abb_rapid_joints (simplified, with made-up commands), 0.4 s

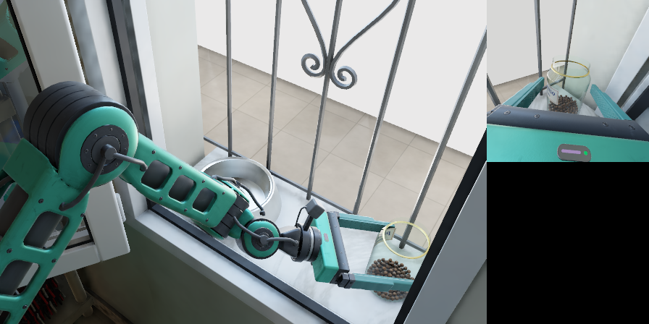R joints 1 47 -10 106 45 -28 48, 982 -412 95, 61 -75 -25, -78 -63 0, 119. Camera 385 -485 840, 58 42 -69, 59 -80 1
MoveAbsJ [1.1,46.5,-10.4,105.7,44.9,-28.3,47.5], v10, fine, tool0;
g_MoveTo 119.0;

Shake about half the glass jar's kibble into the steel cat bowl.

MoveAbsJ [2.0,47.3,-10.6,104.2,43.5,-28.5,46.4], v40, fine, tool0;
